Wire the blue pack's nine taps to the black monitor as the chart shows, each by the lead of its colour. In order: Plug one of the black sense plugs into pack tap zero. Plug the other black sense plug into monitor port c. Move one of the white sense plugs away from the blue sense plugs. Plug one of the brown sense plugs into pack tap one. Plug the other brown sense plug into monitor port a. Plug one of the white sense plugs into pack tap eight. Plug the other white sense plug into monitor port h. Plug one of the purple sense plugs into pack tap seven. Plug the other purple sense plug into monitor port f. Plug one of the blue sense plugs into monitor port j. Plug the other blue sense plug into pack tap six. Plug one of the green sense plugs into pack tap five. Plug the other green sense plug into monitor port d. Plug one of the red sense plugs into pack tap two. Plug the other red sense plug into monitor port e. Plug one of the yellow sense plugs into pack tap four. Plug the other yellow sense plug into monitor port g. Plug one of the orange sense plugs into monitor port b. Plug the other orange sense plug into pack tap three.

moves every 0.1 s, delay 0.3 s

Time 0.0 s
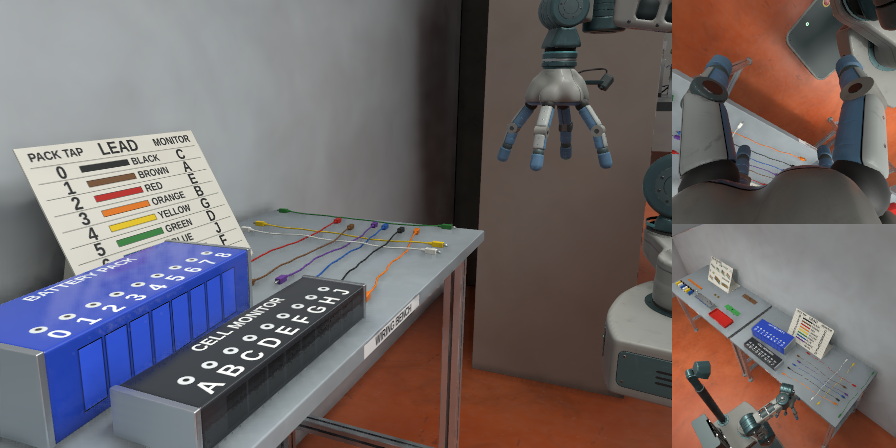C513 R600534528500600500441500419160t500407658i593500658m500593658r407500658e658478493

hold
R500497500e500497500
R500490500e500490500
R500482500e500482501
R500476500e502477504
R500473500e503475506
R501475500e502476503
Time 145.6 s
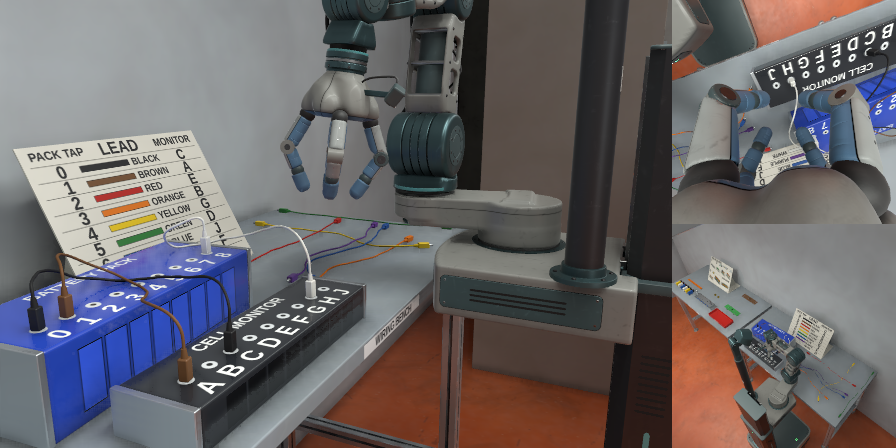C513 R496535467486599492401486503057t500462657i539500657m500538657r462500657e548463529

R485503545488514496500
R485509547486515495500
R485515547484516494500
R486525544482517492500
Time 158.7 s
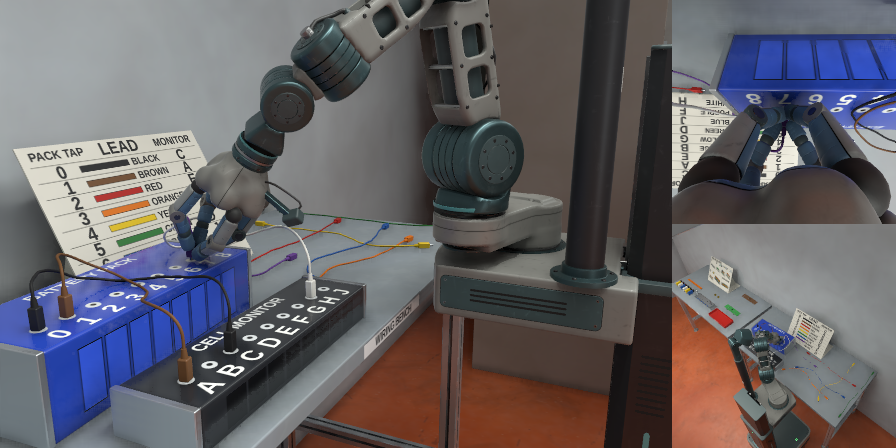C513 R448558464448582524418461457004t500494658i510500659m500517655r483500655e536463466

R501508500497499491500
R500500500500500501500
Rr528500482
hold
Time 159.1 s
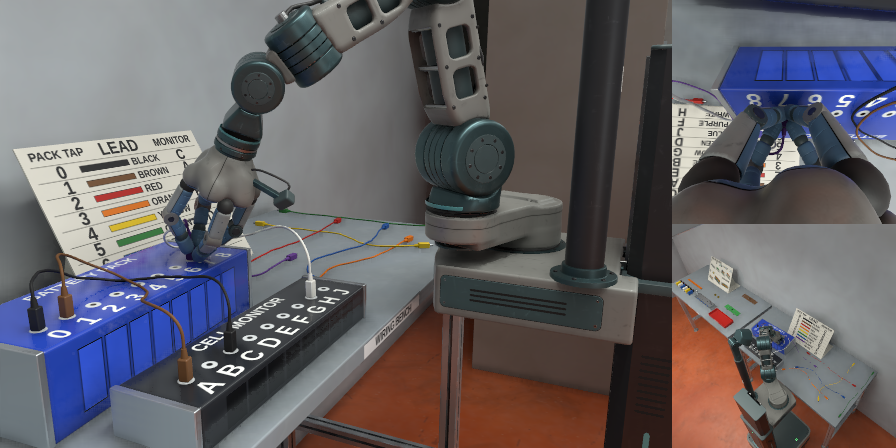C513 R448559464462591517413472459004t500494658i510500659m500517655r483500655e531463469

R499501500500500499500
hold
hold
R500501500
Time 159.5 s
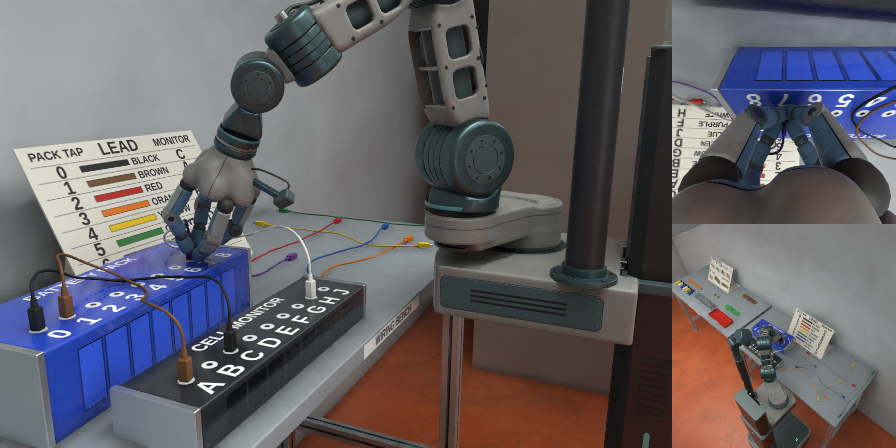C513 R448559464461590518413471459004t500494658i510500659m500517655r483500655e532463469

R500502500498500495500
R501504499495500489500
R501506499496500490500
R501507499498499494500
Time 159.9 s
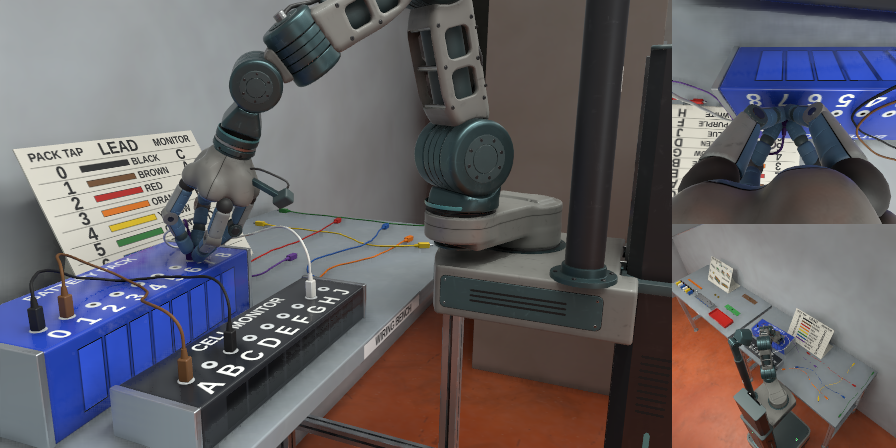C513 R448559464462591518413472459004t500494658i510500659m500517655r483500655e532463469

hold
hold
hold
R501508499
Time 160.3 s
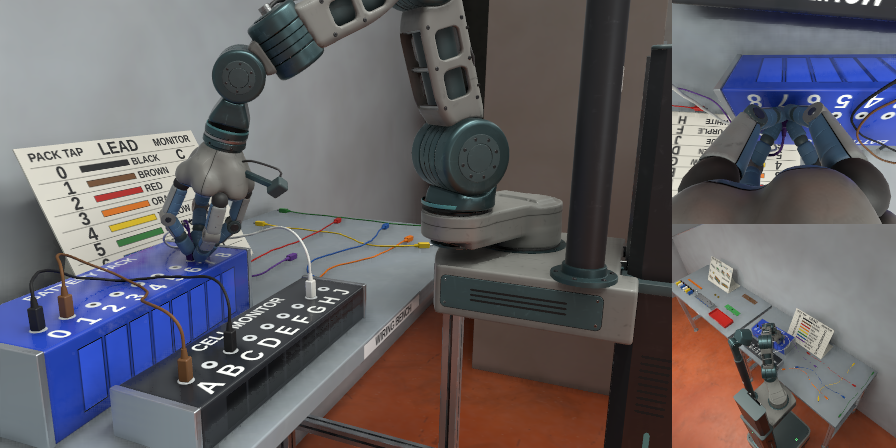C513 R448559464471595514411478461004t500494658i510500659m500517655r483500655e528464471

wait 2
R499502500500500499500t500523484i465500474m500474484r526500483
R500505500t500510491i479500484m500483491r517500490
R501507499t500493498i500500495m500497499r503500499
R501507499499499498500t500487500i511500498m500504502r496500502
Rt500487500m500504502r495500502
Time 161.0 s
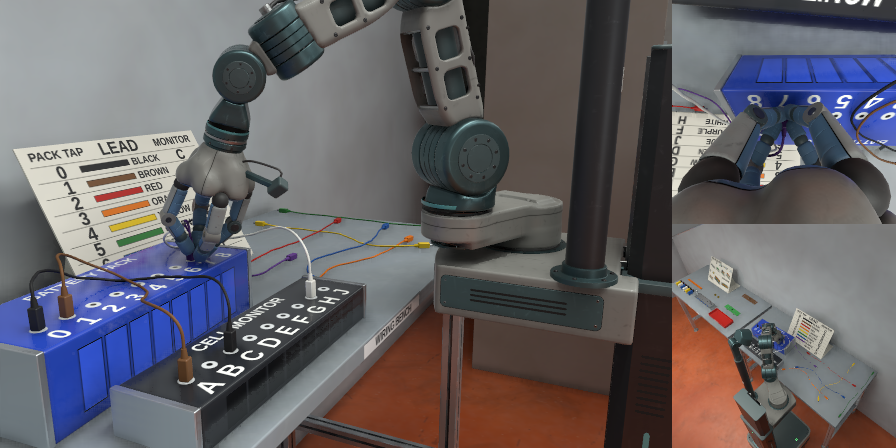C513 R448559464471595514411478461004t500494658i510500659m500517655r483500655e528464471

Rt500490501i510500501m500504502r496500502
R500503500500500499500t500490502i510500502m500503502
R501503500t500490503i511500503m500501501
Rt500490504i511500504
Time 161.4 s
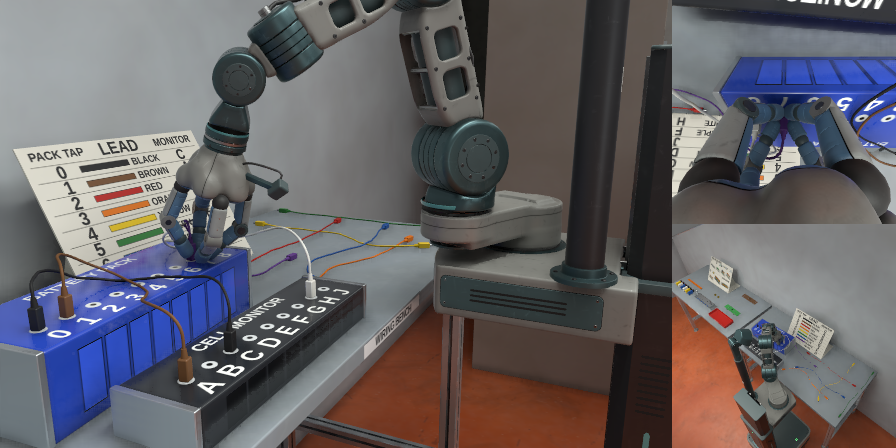C513 R448560464471595513411479460014t500487655i514500655m500520656r479500657e528464471

R502501500t500489504i511500504
R503499499t500487504i514500504m500501499r498500500
R507495497t500487504i514500505r497500500
R512491495t500489503i512500504
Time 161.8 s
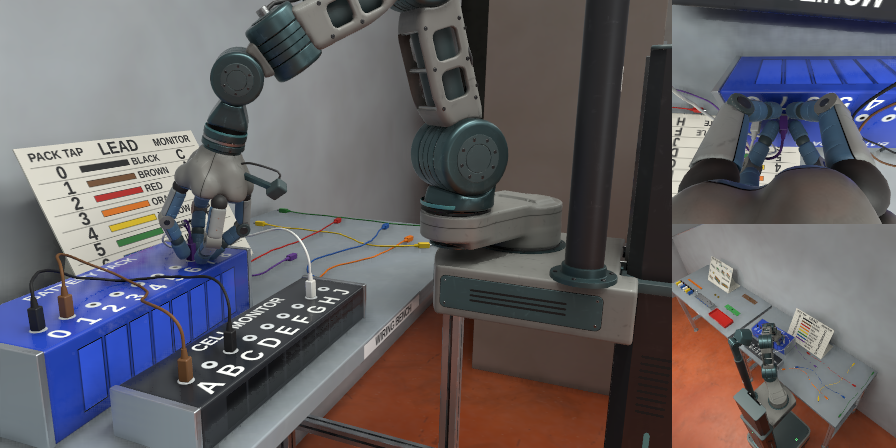C513 R448560464472595513411479461020t500483655i517500655m500523658r477500658e527464471

R519485493m500501500r499500499
R521479494501499499500t500494499i507500499m500511501r491500500
R519472500502498498500t500492498i507500498m500515501r487500500
R514467510503495497500t500494498m500514500
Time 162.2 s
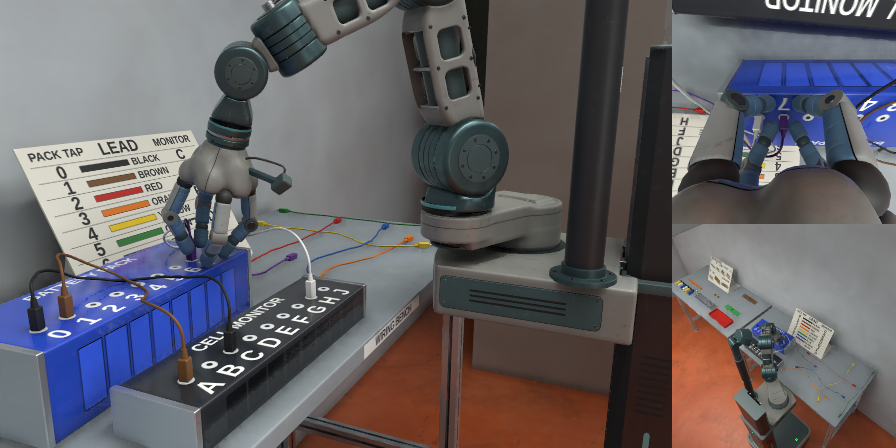C513 R451557463472595513410480460034t500470659i530500659m500523657r475500658e531463471

R509462522504491495500
R506462531505488492500i501500499
R506468539507486490500m500501500
R506477545508485489500
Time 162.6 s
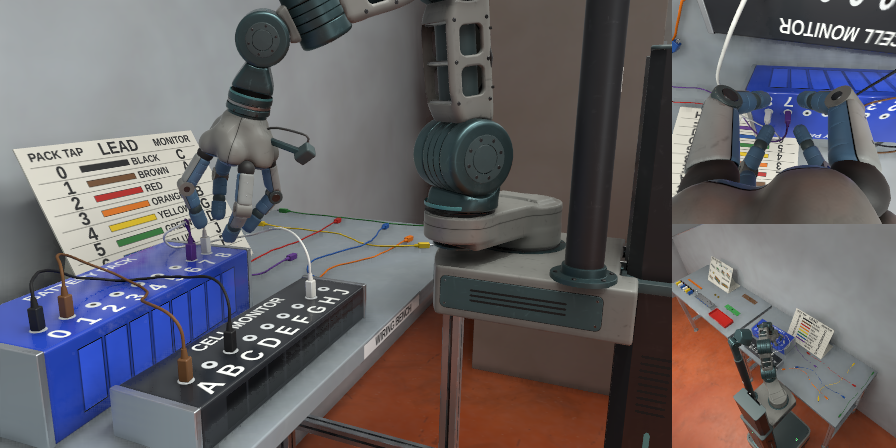C513 R459546463473595514412482456054t500462658i537500658m500535658r465500658e541461473

R507486550507486489500
R507493552507486488500
R507498554507486488500
R508501554507487488500
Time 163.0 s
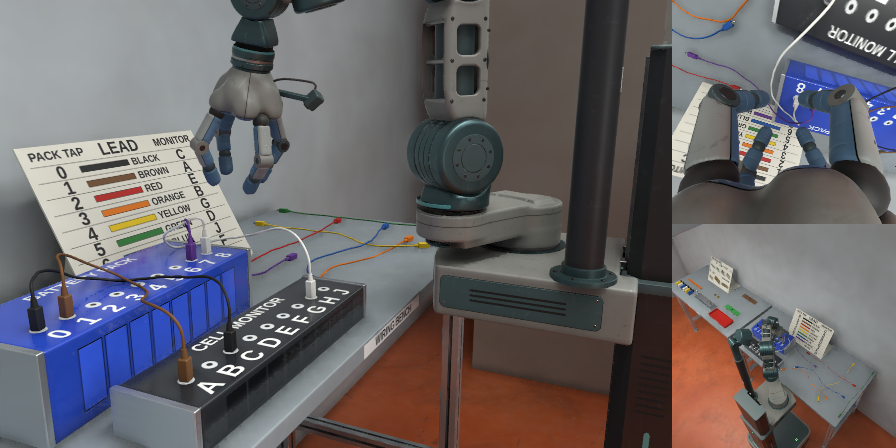C513 R462532479482597519421497438058t500461657i538500657m500539658r462500658e542461479

R509503554507487488500e483501508
R509504554507487487500e480501508
R509505553507486486500
R508509553508486485500
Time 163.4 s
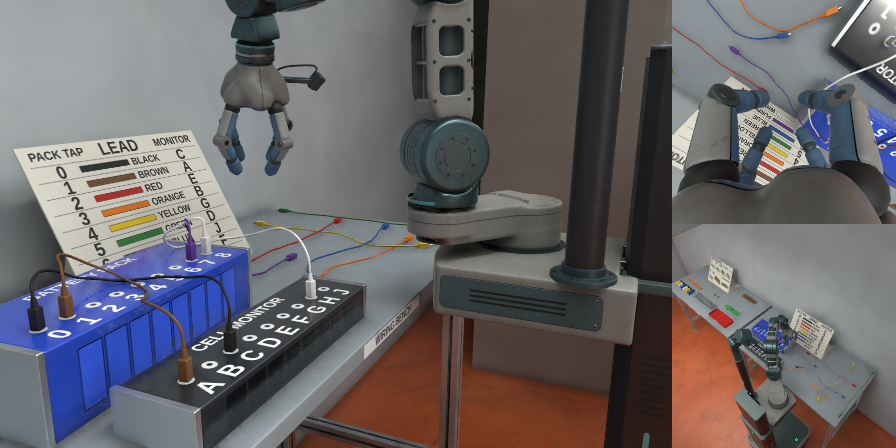C513 R466531501494597525437515424058t500461657i538500657m500539658r462500658e537461484

R508515551508486483500
R507521546508486481500
R506530540507485479500
R504538534507485478500
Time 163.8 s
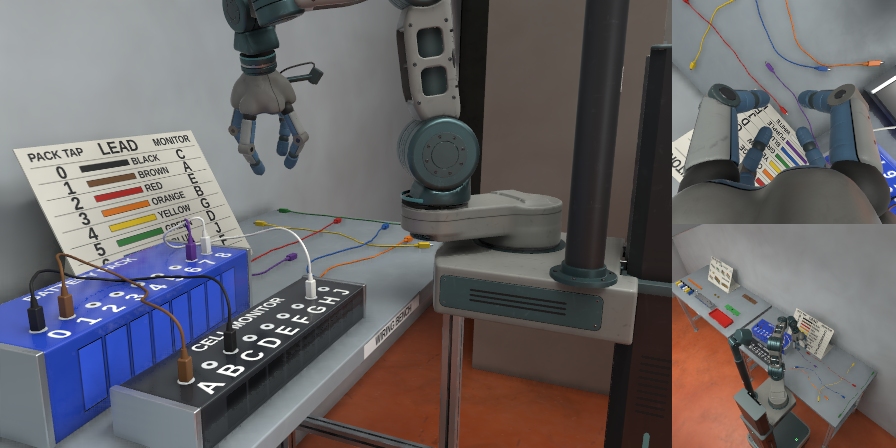C513 R470533523507594534458533416058t500461657i538500657m500539658r462500658e529462489

R503544527507486477500
R502548522506487478500
R502549519505487479500
R503547516505488482500
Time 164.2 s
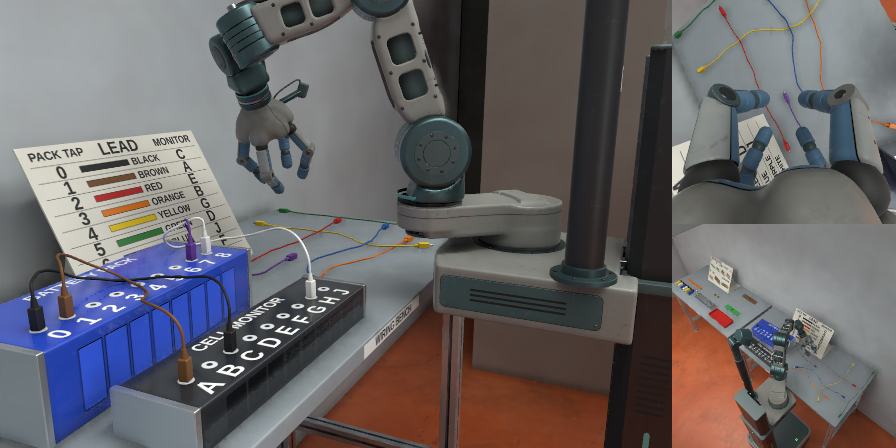C513 R473545541525585546489549414058t500461657i538500657m500539658r462500658e513465494

R502542512504490486500
R502535508502493490500
R502527505501496494500
R501519503501498497500
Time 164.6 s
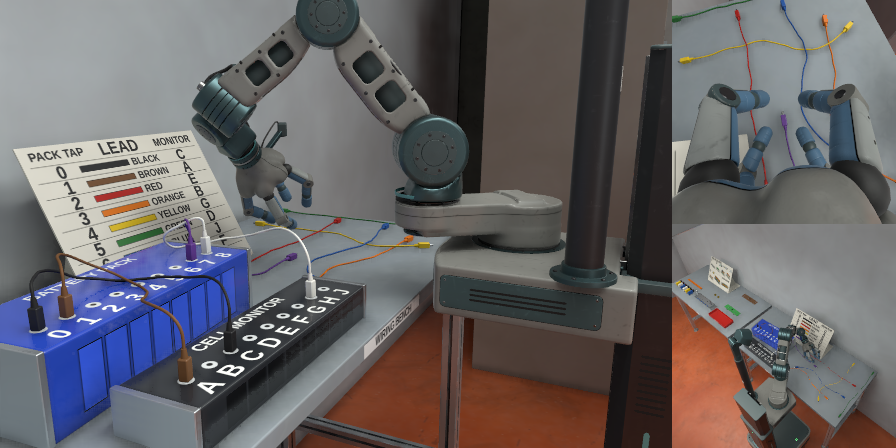C513 R475565550540571558521554419058t500461657i538500657m500539658r462500658e494477496

R500512501
R499506501500499500500
R500502501
hold
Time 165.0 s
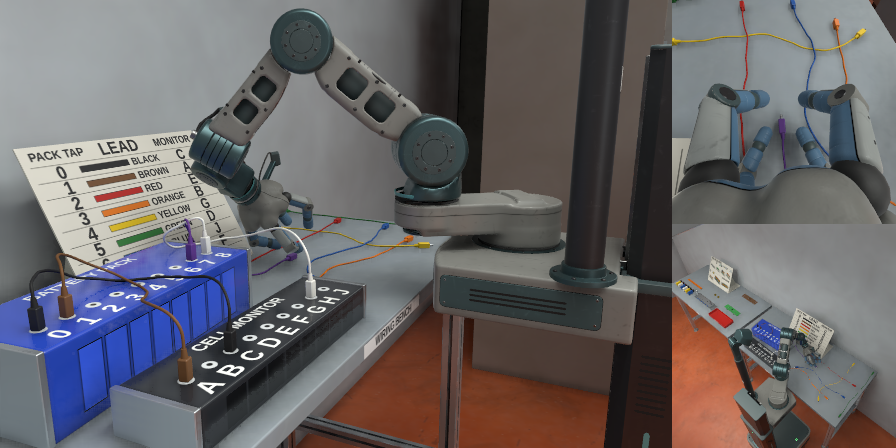C513 R475577552544564563533553422058t500461657i538500657m500539658r462500658e486486496

hold
R500501500t500503500i497500500m500496500r505500500
R500502500t500512500i488500500m500488500r513500500
R500503500m500488500
Rt500510500i490500500m500493500r506500499
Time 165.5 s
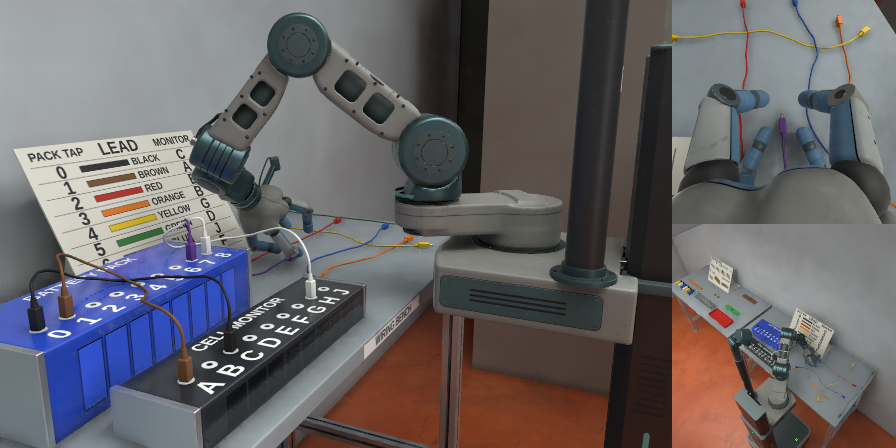C513 R475578553544564563533553422058t500461657i538500657m500539658r462500658e485486496

R500502500m500495500r504500499
R500502499t500502499i496500499m500495498r506500498
R500503500t500505497i491500496m500489496r511500496
R500503500t500501500i499500500m500499500r501500500
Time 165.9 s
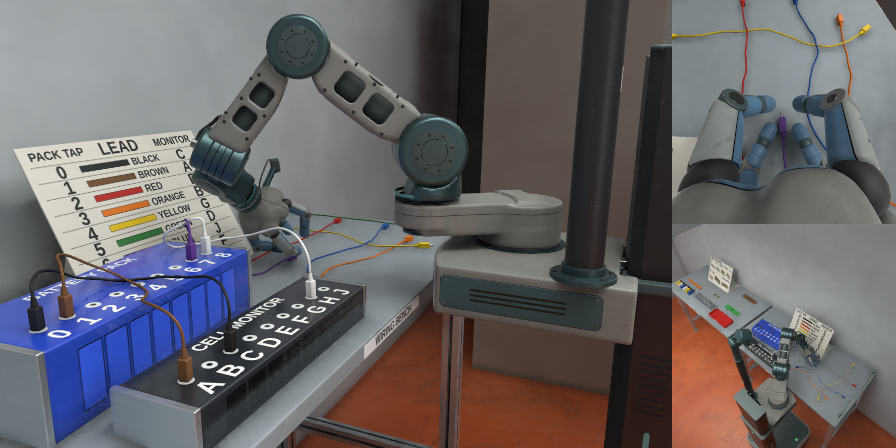C513 R475579553544564563533553422036t500473657i528500657m500528658r473500658e485487496

R500505500t500499501i501500501r497500501
R500509500t500498502
R500511500
R500510500t500504500i496500500m500496500r503500500
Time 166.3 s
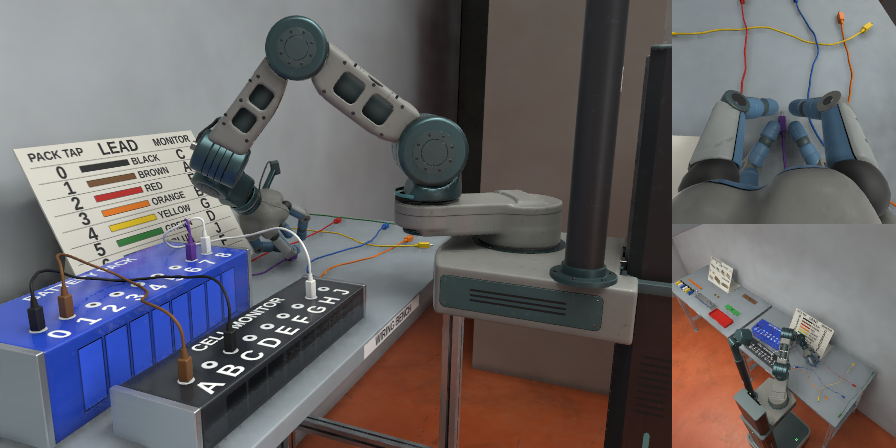C513 R475580552544564563533553422024t500477656i521500655m500521655r480500655e484487496

R501507500t500505500r504500500
R500505500t500505500i495500500m500496501r503500501
R500504501t500505500i496500500m500502501r497500501
Rt500505500i496500500
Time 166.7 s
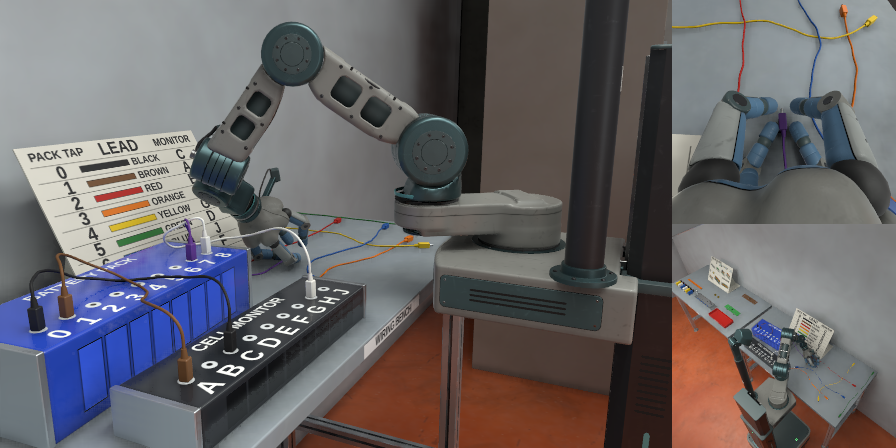C513 R475584552544564563533554422028t500476658i524500657m500523657r477500656e482490496

R501503501t500505500i496500500
Rt500505500i496500500
Rt500505500i496500500r496500502
Rt500505500i496500500
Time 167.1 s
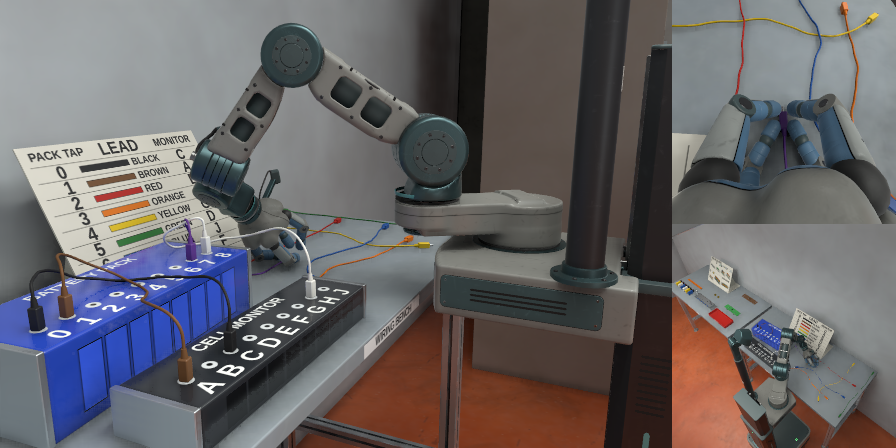C513 R475585552543564563533554422018t500482658i518500657m500519656r480500656e482490496

Rt500505500i495500500
Rt500505500i495500500
Rt500505500i495500500
Ri494500499
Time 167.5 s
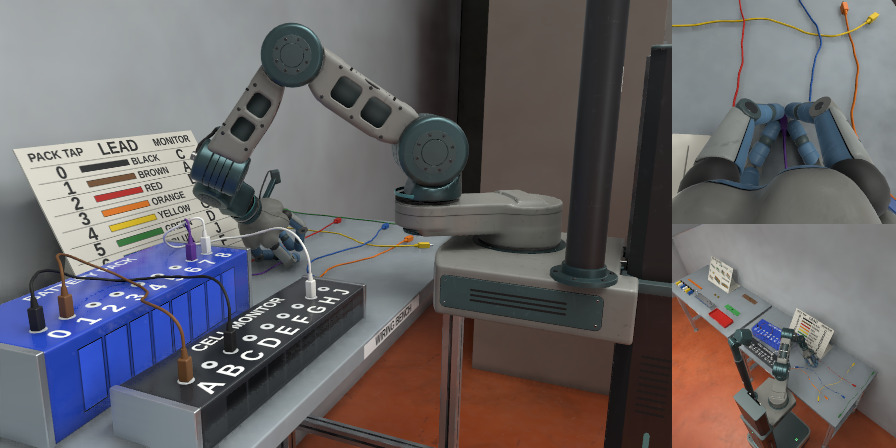C513 R475585552543564563533554422012t500488658i514500657m500519656r480500656e482490496

Rt500503498i497500498m500502501r497500501
Rt500508495i489500494m500494498r505500498
Rt500516490i478500486m500483491r516500492
R501502501t500523485i468500477m500472483r527500484
R501499501t500523484i466500475m500471481r528500482
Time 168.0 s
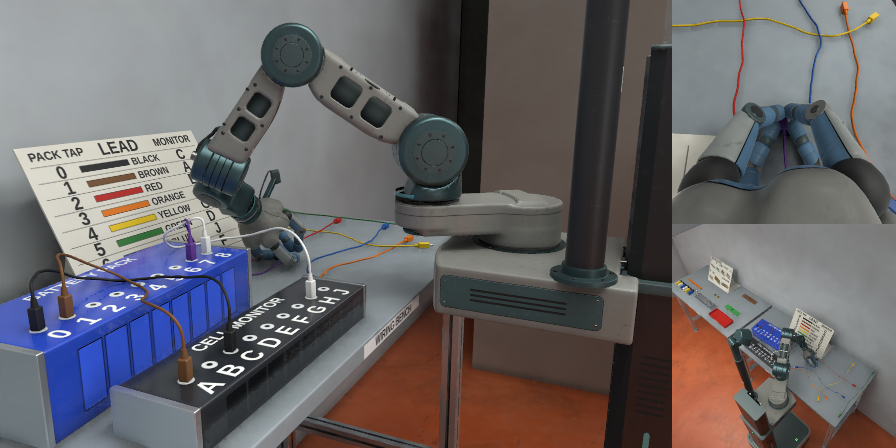C513 R475585552543564563533554422009t500491659i512500659m500519656r480500656e482490496

R501495500m500472482r527500483
R500490500
R500486500t500521486
R500485500
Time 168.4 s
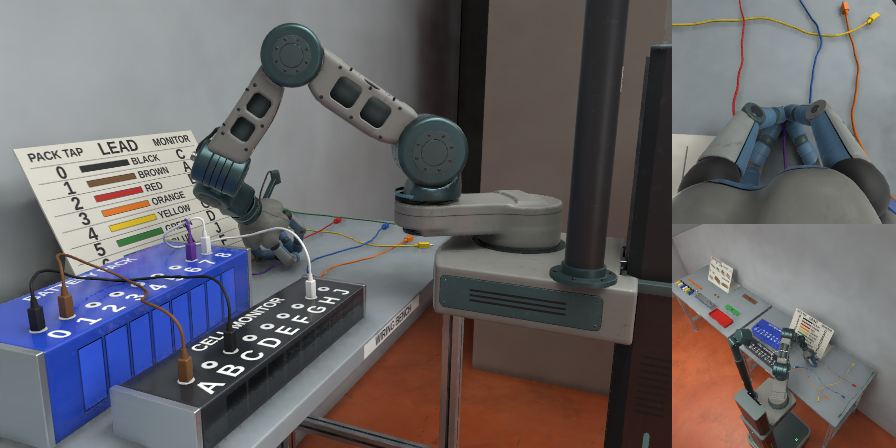C513 R475585553543564563533553422003t500494657i510500657m500517655r483500655e482490496

R500485500
R500490500
hold
hold
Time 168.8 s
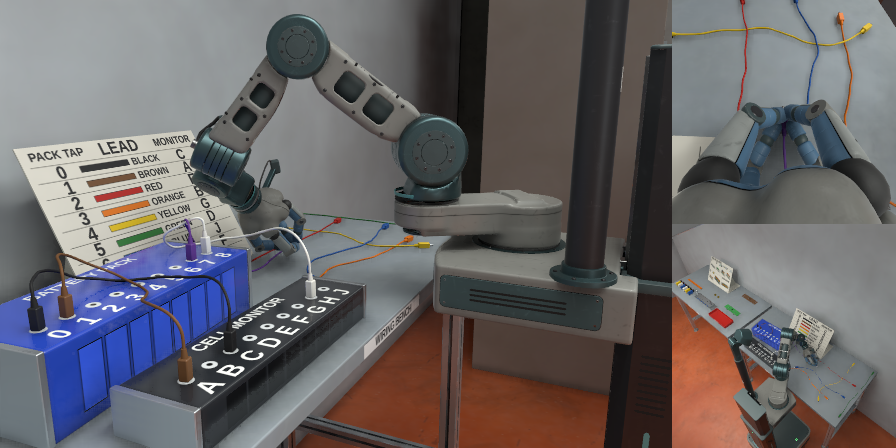C513 R475579552543565563533553422003t500495657i510500657m500517655r483500655e484487496

hold
R500496498
R500489496500501501500
R501478491500502504500
R501468486499503506500e522479489
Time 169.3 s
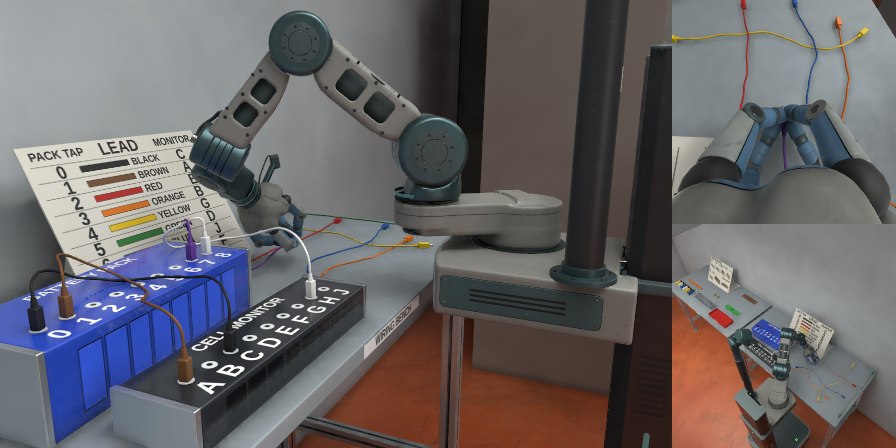C513 R475577552544564563533553422003t500495657i510500657m500517655r483500655e485486496

R502459481499505510500
R501453478498508514500
R502451478498509517500
R503451477498510519500
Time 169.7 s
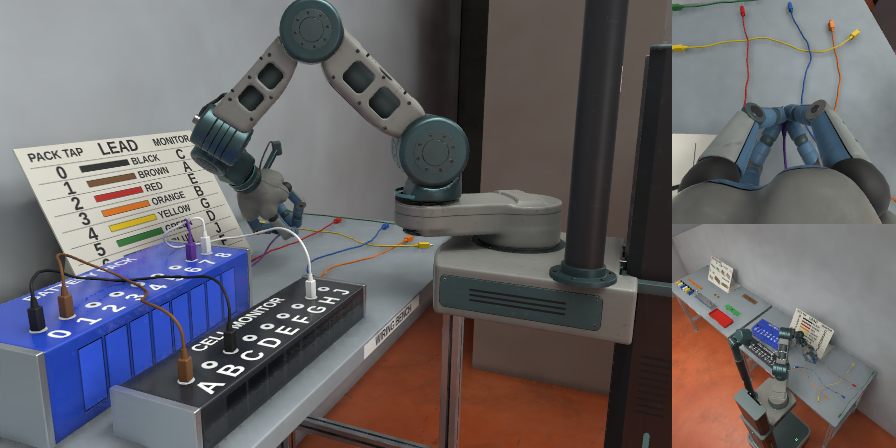C513 R475569549542567561529554421003t500495657i510500657m500517655r483500655e491480493

R504453472497511520500
R505456468496511520500
R505463463496512520500
R505471456497512520500
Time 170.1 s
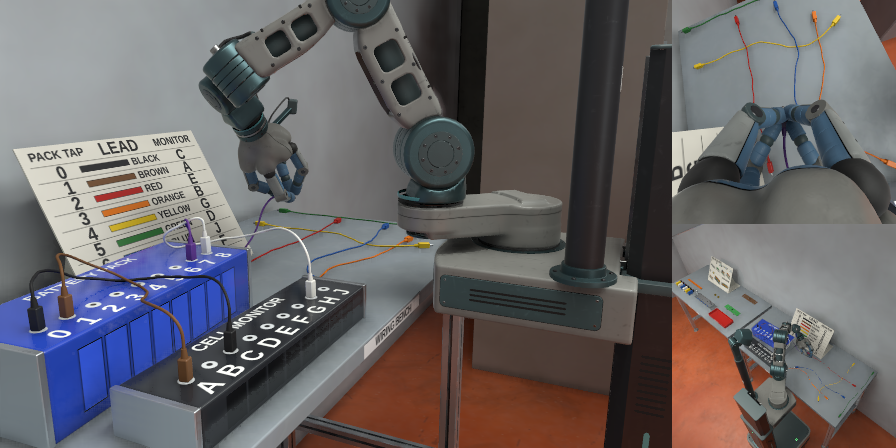C513 R476548539530578555505556418003t500495657i510500657m500517655r483500655e509467490

R504480451497512518500
R504486448496511516500
R504490447496511514500
R505492446496511513500
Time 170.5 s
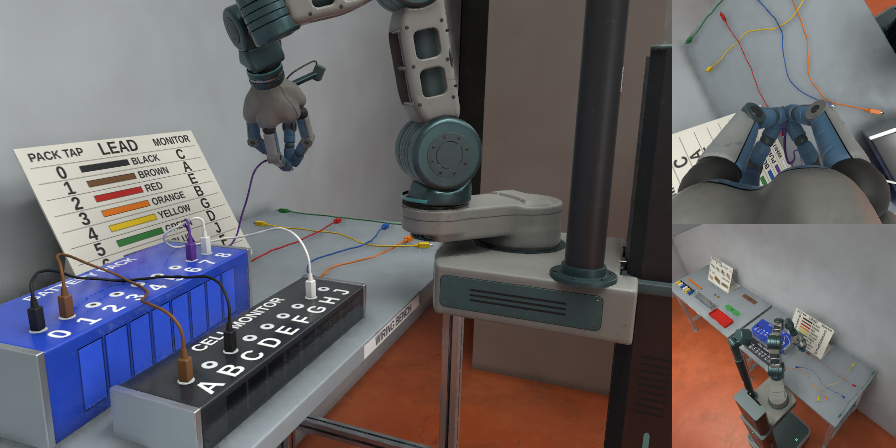C513 R477532523513587547475549417003t500495657i510500657m500517655r483500655e528462485

R504494445496510513500
R504494445496510513500e520500478
R505495446496510513500e519500477
R506496445496510513500e517500481
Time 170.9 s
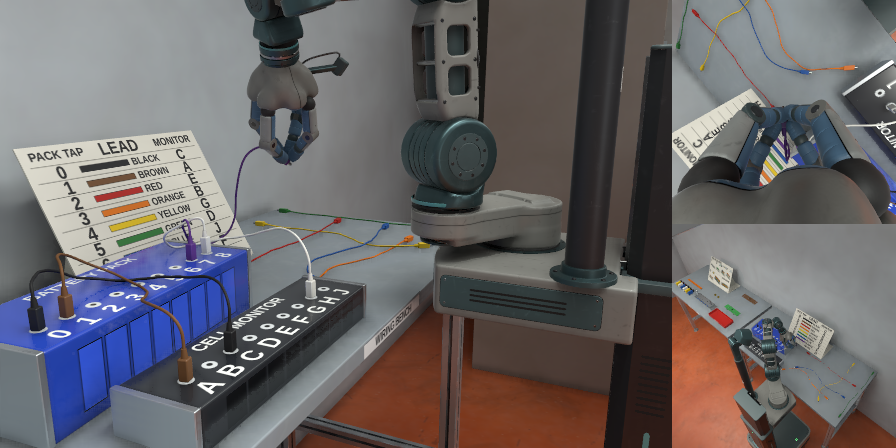C513 R479527500500591541451536420003t500495657i510500657m500517655r483500655e539461479

R505498446496510513500
R504499446495510513500
R502503446495510514500
R500508448495511514500
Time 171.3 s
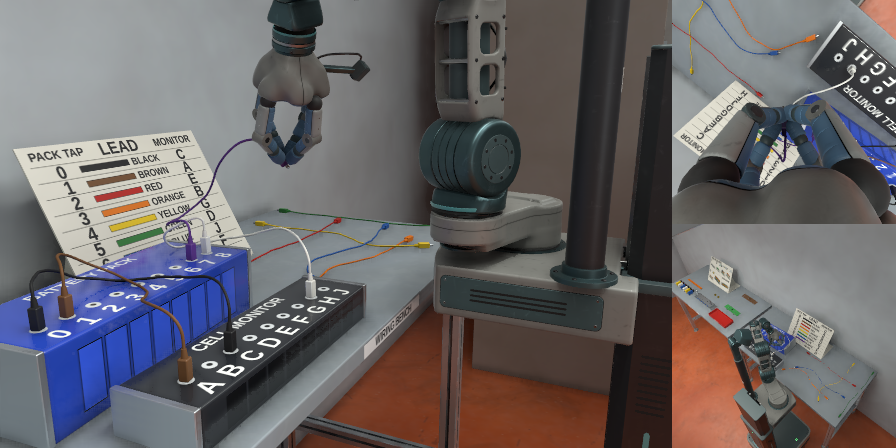C513 R480525476487592537434521427003t500495657i510500657m500517655r483500655e546461470

R496516453495511515500
R493525459495511515500
R494535470494510516500
R497542480494509517500
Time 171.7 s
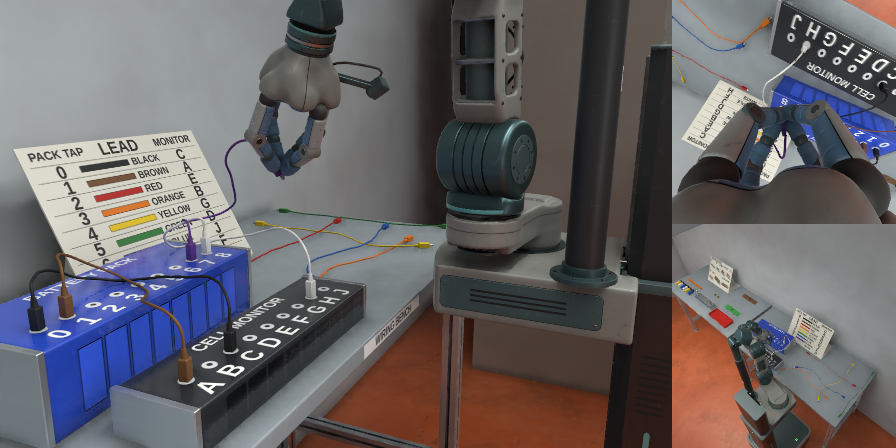C513 R481527453475590535421502438003t500495656i510500658m500517655r483500655e550461463

R504545490492506517500
R509545497491504516500
R511540502492502513500
R511535504493500510500
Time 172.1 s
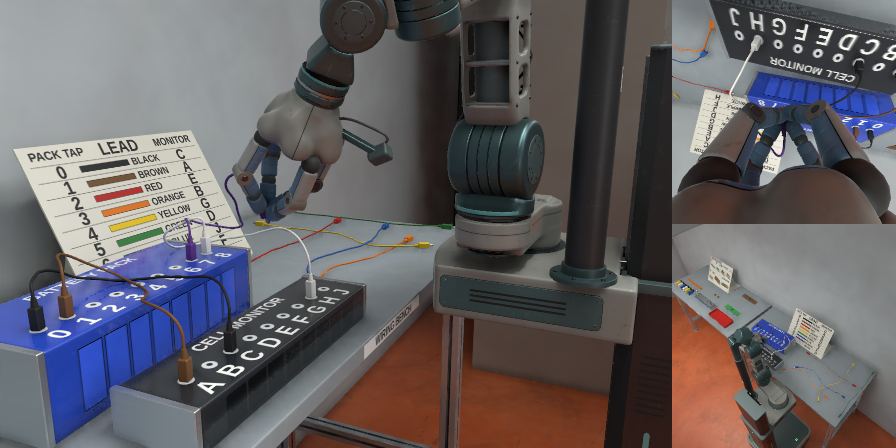C513 R478540439459585534415479452003t500495656i510500658m500517655r483500655e551462457

R509528505494499507500
R507520505495498504500
R505513504497499502500
R503508502
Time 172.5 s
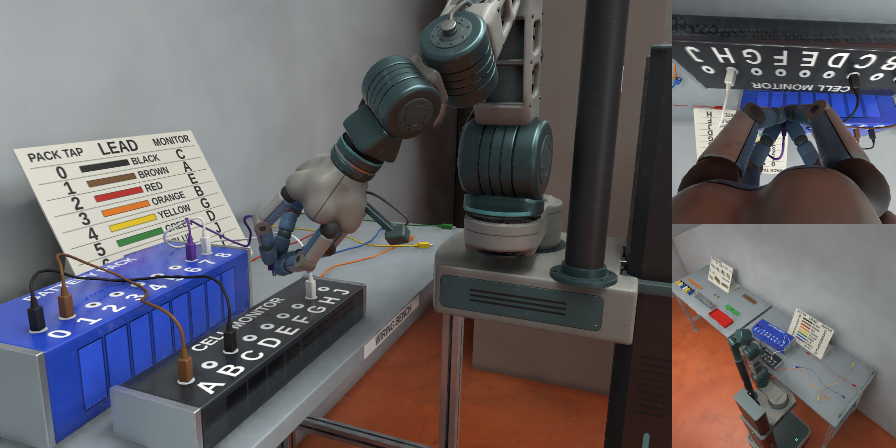C513 R481558438444578528420457459003t500495656i510500658m500517655r483500655e555462455

hold
R500501501500499500500
hold
hold
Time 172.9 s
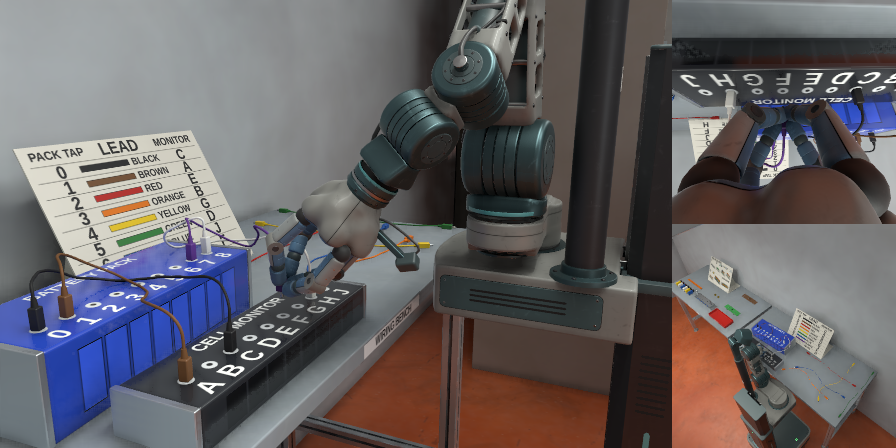C513 R484564439440577523422452460003t500495656i510500658m500517655r483500655e555462454

hold
R500501500
R500503500499500499500
R500505500
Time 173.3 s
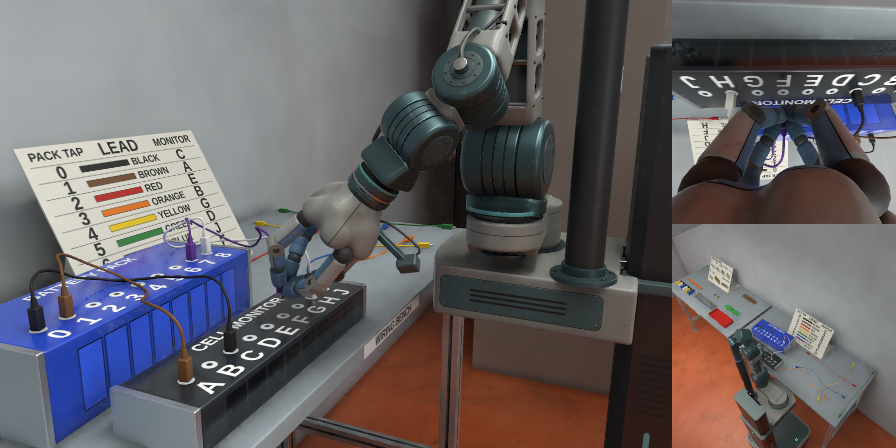C513 R484564439440577523422452460003t500495656i510500658m500517655r483500655e555462455

R500505501499500498500
R501506500
R501505500499500499500
R500505500
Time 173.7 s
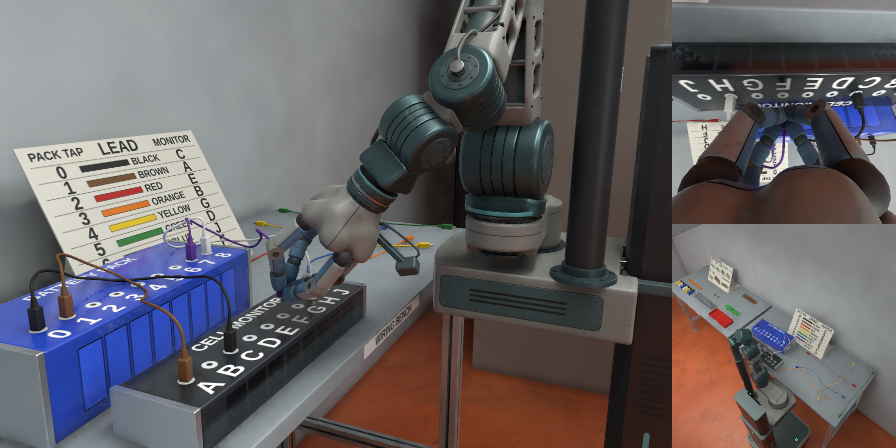C513 R484566439441578522422452460003t500495656i510500658m500517655r483500655e554462454

R500505500
R500505500
R501504500
R500504500
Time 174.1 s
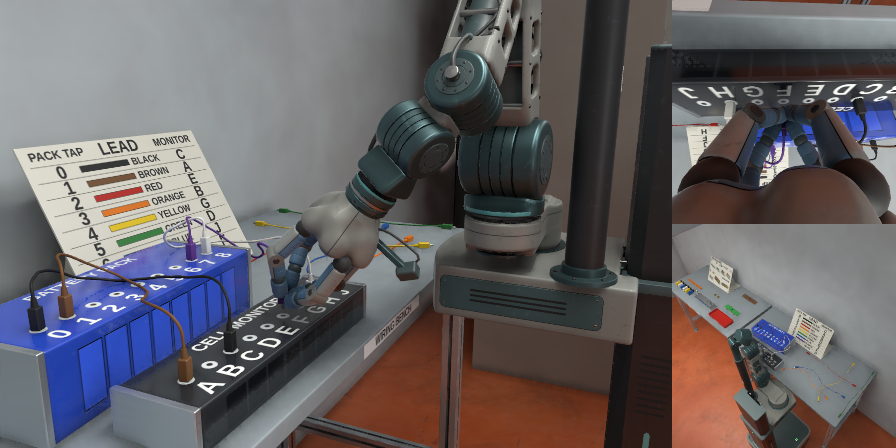C513 R484568439442579521421453461003t500495656i510500658m500517655r483500655e553462454

R500503500
R500503500500500499500
R500503500499500497500
R500500500500500500500
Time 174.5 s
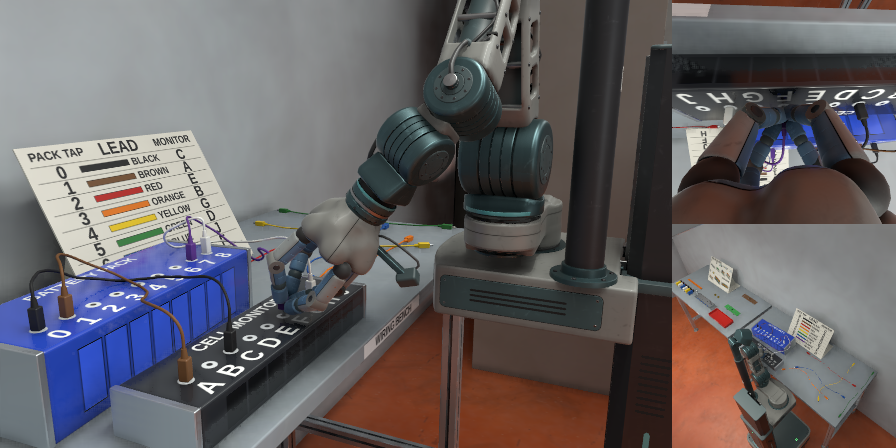C513 R484570439442579521421453461003t500495656i510500658m500517655r483500655e552463452

hold
hold
hold
hold
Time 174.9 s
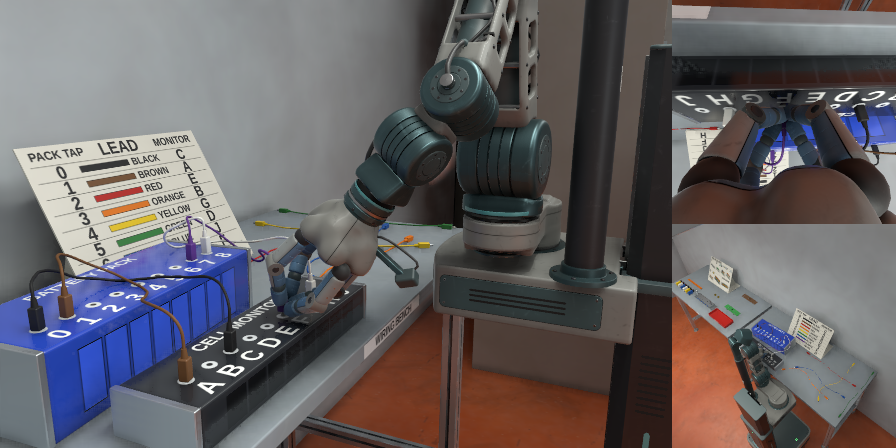C513 R484571439443579521421453461003t500495656i510500658m500517655r483500655e552463452

hold
hold
R500501501
R500502501499500498500e502500501
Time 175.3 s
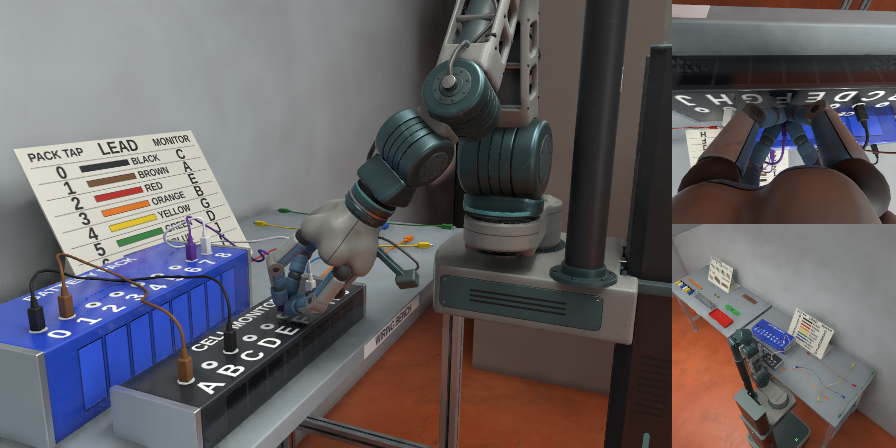C513 R484571439442579521421453461003t500495656i510500658m500517655r483500655e552463451

R500502501498500494500e501499507
R500503501496500491500
R499504502494500488500
R499505501494500487500
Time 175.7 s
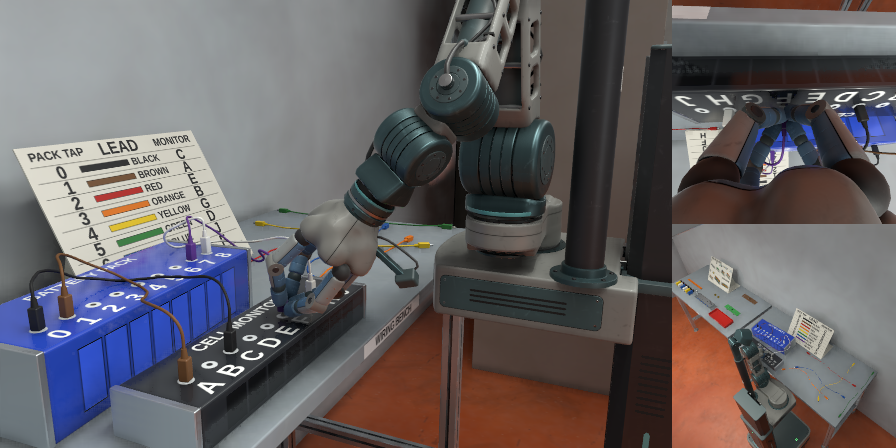C513 R484571439444580520420454461003t500495656i511500658m500517655r483500655e552463452

R499507501494500488500
R500507501496500490500
R500500500500500500500
hold
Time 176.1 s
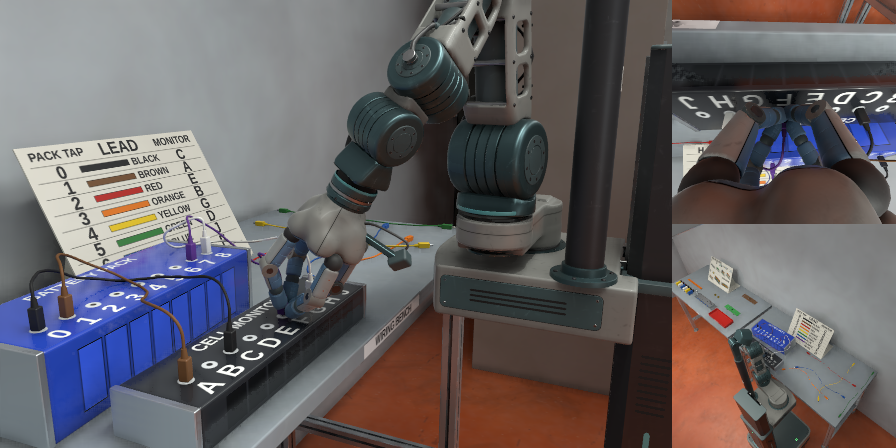C513 R484572439457589514414464464003t500495656i511500658m500517655r483500655e550462458

hold
hold
hold
hold
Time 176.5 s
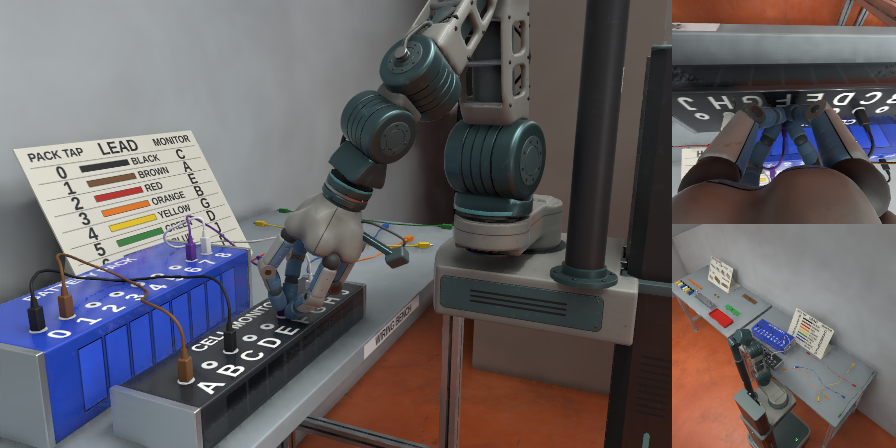C513 R484572439458590513413464465003t500495656i511500657m500517655r483500655e550462460

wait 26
Rt500520486i467500476
Rt500513490i475500482m500478487r521500488
R500500500t500498497i493500493m500492496r508500497
Rt500488500i508500499m500503501r498500502
Rt500486501i511500500m500505502r496500502
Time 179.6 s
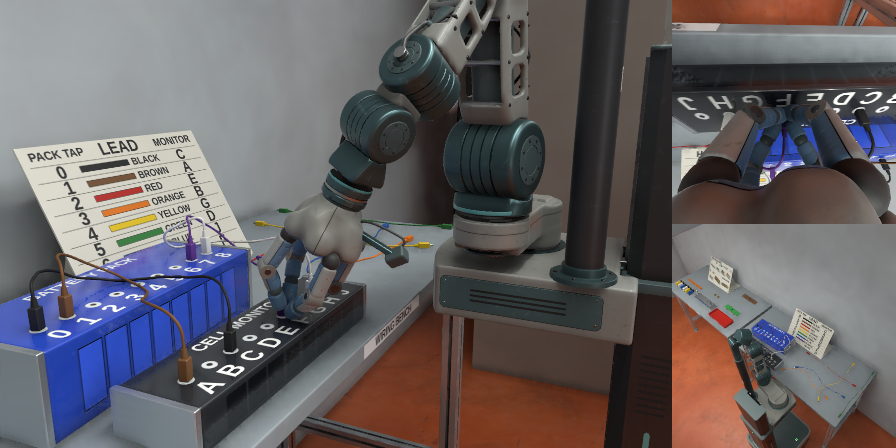C513 R484572439458590513413465465003t500495656i511500658m500517655r483500655e550462460

Rt500488502m500504502r496500502
Rm500503502r497500502
Rt500495502i503500501
Rt500495502i503500501m500500501
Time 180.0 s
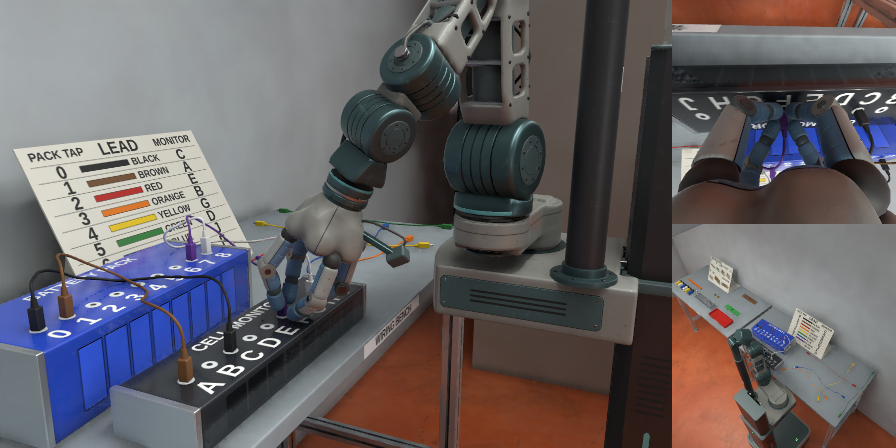C513 R484572439458590513413465465018t500484656i518500656m500521657r480500657e550462460

R500499501t500494503i503500502m500499500r501500500
R500497501t500491503i505500502m500501499r499500499
R500491501
R500484501t500493502i502500500
